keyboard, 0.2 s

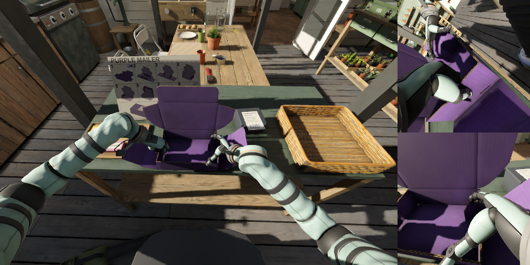R 40 509 320, -74 67 7, 22 15 96, 81, tips 12 -31 89, 21 110 90, 4 111 91. L -154 533 326, 0 100 10, -100 0 1, 0, tips 13 -34 103, 18 -43 105, 5 -44 105. Base. Head 0 45. Camera 578, 0 78 63, 100 0 0

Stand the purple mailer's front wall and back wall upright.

R> f6 s1 i5 q1 l1 index 0 1 -1 L> f2 w1
